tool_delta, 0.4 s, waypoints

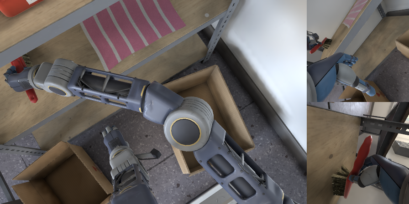R -381 817 264, -42 64 64, -83 0 -55, 16, tips 13 26 104, 16 54 105, 4 54 104, -11 49 102. L -102 926 74, 0 100 0, 54 0 -84, 81, tips 13 10 103, 18 -89 104, 3 -89 105, -11 -90 102. Camera 1413, 0 98 21, 100 0 0

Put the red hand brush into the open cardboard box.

R486482424500500500485t505534482i500474488m500490496r500501500 L500500500
